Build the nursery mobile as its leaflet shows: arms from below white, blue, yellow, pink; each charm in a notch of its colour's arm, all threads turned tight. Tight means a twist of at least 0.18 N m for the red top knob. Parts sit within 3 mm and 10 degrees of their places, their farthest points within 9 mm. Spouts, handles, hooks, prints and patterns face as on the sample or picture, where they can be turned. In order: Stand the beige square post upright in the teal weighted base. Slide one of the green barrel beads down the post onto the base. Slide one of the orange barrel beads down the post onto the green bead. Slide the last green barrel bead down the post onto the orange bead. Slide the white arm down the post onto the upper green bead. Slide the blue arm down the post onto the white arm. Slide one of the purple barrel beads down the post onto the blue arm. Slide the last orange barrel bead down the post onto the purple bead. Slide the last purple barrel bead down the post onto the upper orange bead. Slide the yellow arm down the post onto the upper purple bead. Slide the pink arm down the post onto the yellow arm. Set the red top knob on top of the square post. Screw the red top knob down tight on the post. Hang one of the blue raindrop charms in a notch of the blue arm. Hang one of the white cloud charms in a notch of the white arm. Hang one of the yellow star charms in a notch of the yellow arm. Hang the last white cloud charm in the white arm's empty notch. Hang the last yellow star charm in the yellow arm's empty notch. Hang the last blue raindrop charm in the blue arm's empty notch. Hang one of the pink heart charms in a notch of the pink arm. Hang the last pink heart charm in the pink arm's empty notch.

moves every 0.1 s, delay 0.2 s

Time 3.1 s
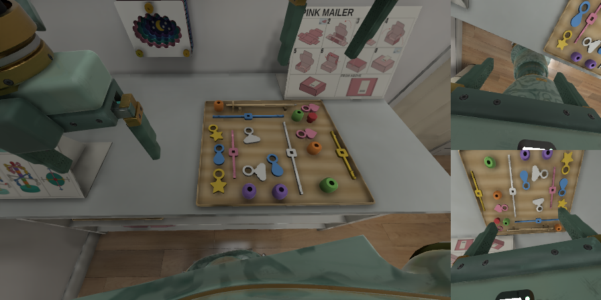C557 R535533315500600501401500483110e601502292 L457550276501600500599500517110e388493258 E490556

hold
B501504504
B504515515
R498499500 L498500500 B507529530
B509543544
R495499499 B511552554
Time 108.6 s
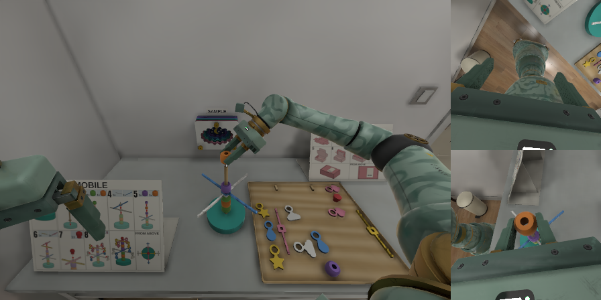C534 R496578348428566478471500596035e594553318 L439559271501600499589500546110e386497223 E473534

R500509500e500500500
R500508500e500500500
R500504500501500500500e500500500
R501502499e500500500
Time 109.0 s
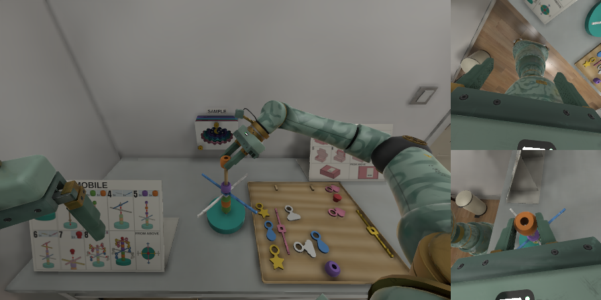C534 R496582348428566478471500596035e595554318 L439559271501600499589500546110e386497223 E473534

Re500499500
hold
R500500500
R500508499
R500517499
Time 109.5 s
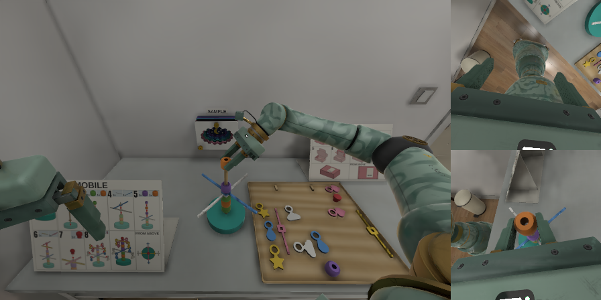C534 R496583348428566479471500596035e595554317 L439559271501600499589500546110e386497223 E473534

R501526499
R501530499
R500530499
R500526499
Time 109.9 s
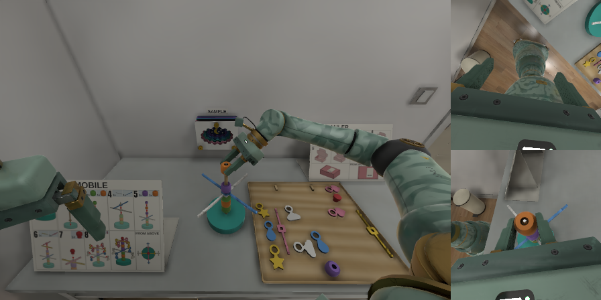C534 R496590348428566479471500596035e595556317 L439559271501600499589500546110e386497223 E473534

R500519499
R500513500500500500515
R500507500
hold
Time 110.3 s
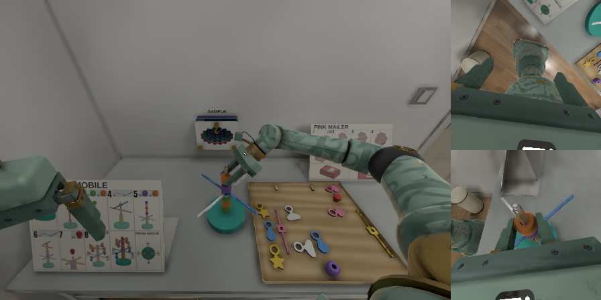C534 R496602348428566479471500596036e594561316 L439559271501600499589500546110e386497223 E473534

hold
hold
hold
R510494502
R520489505
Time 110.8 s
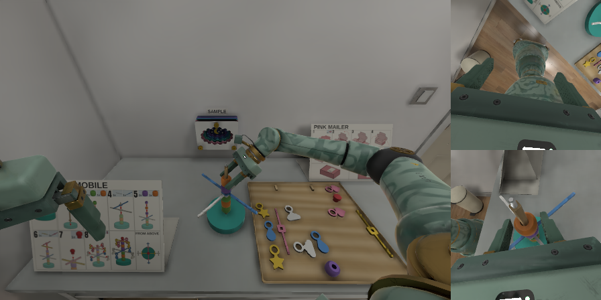C534 R496603348428566479471500596050e594561316 L439559271501600499589500546110e386497223 E473534

R530490503499502497500
R535495499497505492500
R533503493496508488500
R528511487495509486497
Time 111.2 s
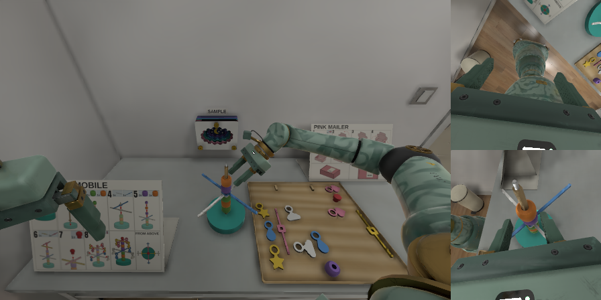C534 R505600349430568479474502596050e599558314 L439559271501600499589500546110e386497223 E473534

R525516484494510485500
R525516483493510484500
R526515483493510484500
R526514484494510484500
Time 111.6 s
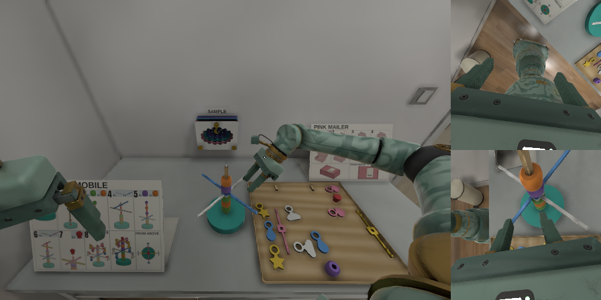C534 R519605343444581483491515598047e607553308 L439559271501600499589500546110e386497223 E473534

R526514484494510484500
R526514483494510484500
R526514483494510485500
R526515483494510485500
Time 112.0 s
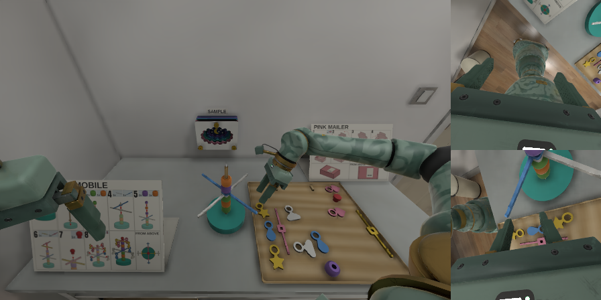C534 R530612336461590482511524597047e610552304 L439559271501600499589500546110e386497223 E473534

R526514483493510484500
R526514483493510484500
R526513483494510484500
R526513482494510484500
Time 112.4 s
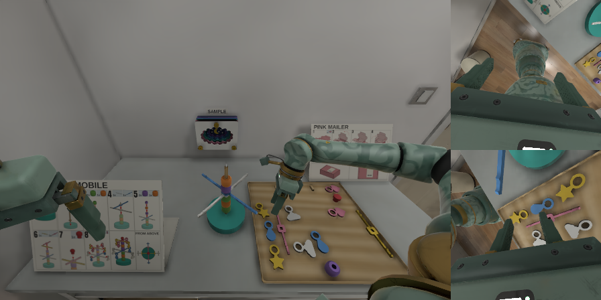C534 R539617330477595478529528592047e612551302 L439559271501600499589500546110e386497223 E473534

R526513482494510484500
R526513482494510485500
R526512482494510485500
R526512482494510484500
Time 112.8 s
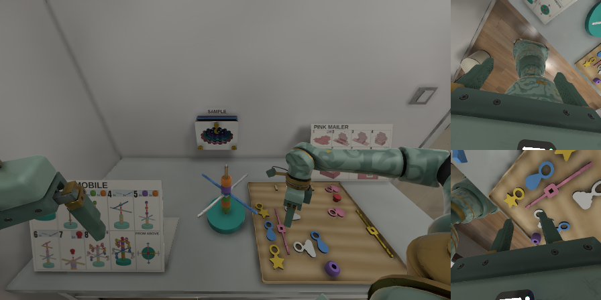C534 R550623322495596472548527583047e613551301 L439559271501600499589500546110e386497223 E473534

R525512482493510484500
R525512483493510485500
R525512482494510485500
R526512482494510484500
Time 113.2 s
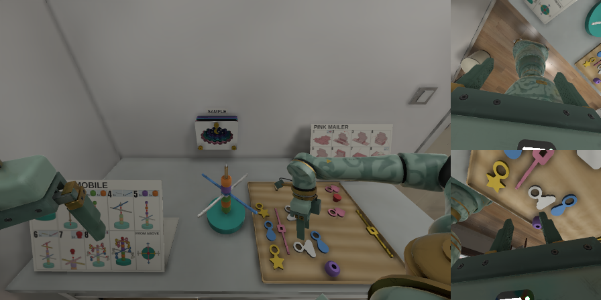C534 R561629315511592462566522572047e613552300 L439559271501600499589500546110e386497223 E473534

R525511482494510484500
R524511482494510485500
R523510483495509486500
R520508485495508487500
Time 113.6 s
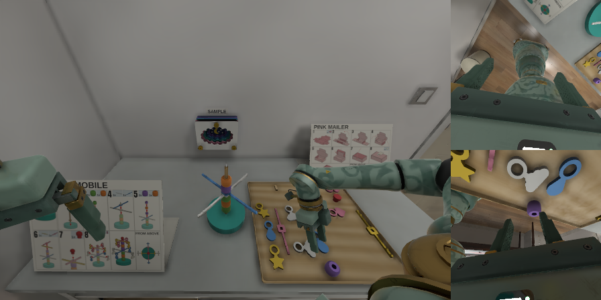C534 R572634307524584452580511559047e613554300 L439559271501600499589500546110e386497223 E473534

R515506489496506490500
R510504493498505493500
R505502496
hold
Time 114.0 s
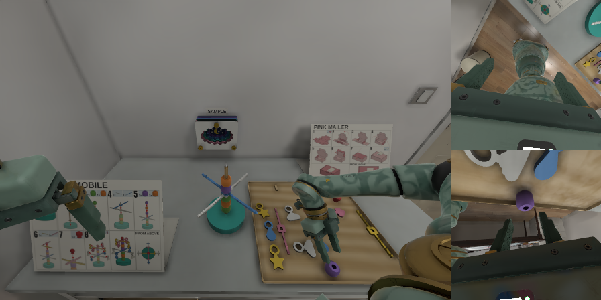C534 R579638302532576443587501550047e613555300 L439559271501600499589500546110e386497223 E473534

hold
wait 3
R499500500
hold
hold
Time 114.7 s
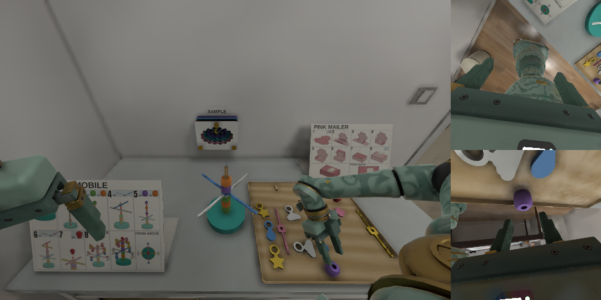C534 R580638301532575442587500548047e613555300 L439559271501600499589500546110e386497223 E473534

hold
R502509496
R505518492499500500500
R506523490
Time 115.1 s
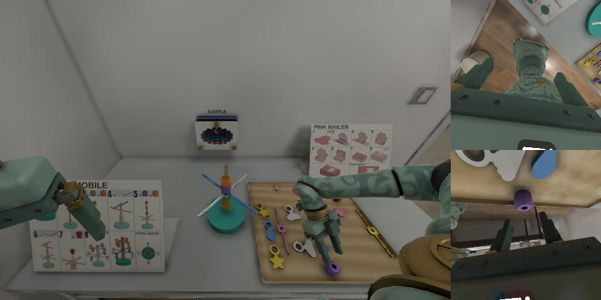C534 R580639301532575442588500548047e613556300 L439559271501600499589500546110e386497223 E473534

R505524491e496506504
R503520494
R501514497
R500507498
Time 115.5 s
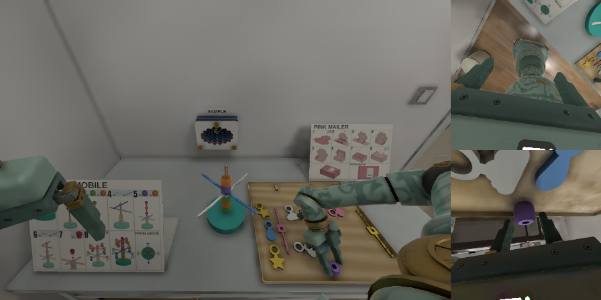C534 R582648297532574442587500548047e612558301 L439559271501600499589500546110e386497223 E473534

R500503500
hold
R500499500500500500460
R500499499500500500460
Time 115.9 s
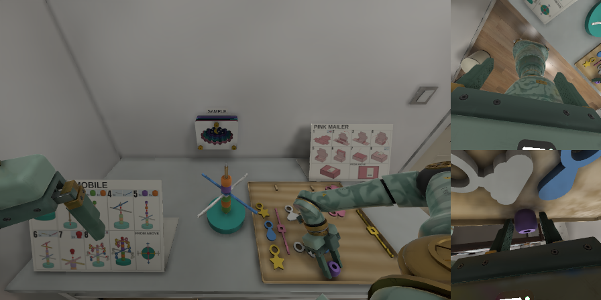C534 R582651297532575442587500549047e611560302 L439559271501600500589500546110e386497223 E473534

R500499499500500500460
R500500500500500500490
R500500500500500500490
R500500500500500500490
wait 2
